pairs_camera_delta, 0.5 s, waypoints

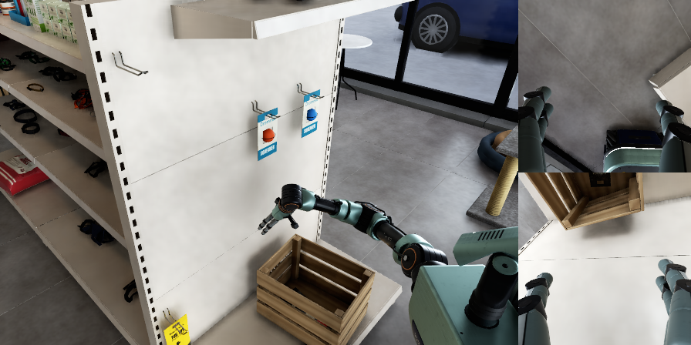R 71 185 1515, -16 44 88, -80 46 -38, 126, tips 0 -75 145, 12 74 146, -12 74 146. L -104 832 892, 0 85 53, -2 -53 85, 126, tips 0 75 145, 12 -74 147, -12 -74 147. Camera 1494, 0 -85 -53

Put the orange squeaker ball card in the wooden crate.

R: position x=-20 y=-157 z=-117 rotation rx=+18.4 ry=-17.1 rz=+15.5 thumb thumb_x=+0 thumb_y=+0 thumb_z=+0 index index_x=+0 index_y=+0 index_z=+0 middle middle_x=+0 middle_y=+0 middle_z=+0 | L: position x=+0 y=+0 z=+0 rotation rx=+0.1 ry=+0.0 rz=+0.1
